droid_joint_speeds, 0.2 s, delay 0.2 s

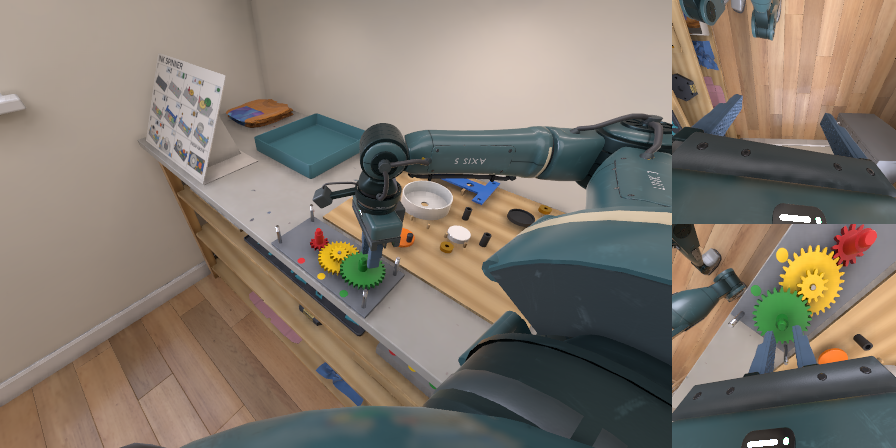R joints 80 77 -84 128 -94 89 -16, 342 -306 72, 0 0 -100, 92 -40 0, 25. L joints 110 77 -97 139 -77 95 -117, 290 269 150, 0 0 -100, 0 100 0, 110. Torso joints 346. Base. Head -36 42. Camera 97 -49 460, 60 -44 -67, -59 -81 0

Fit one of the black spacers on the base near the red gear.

[-0.05, 0.64, 0.04, -0.30, 0.09, -0.09, -1.12, 0.77, 0.02, -0.01, 0.02, -0.01, 0.04, 0.02, 0.00, 0.00, -0.011, 0.000, 0.000, 0.00, 0.00, 0.00]
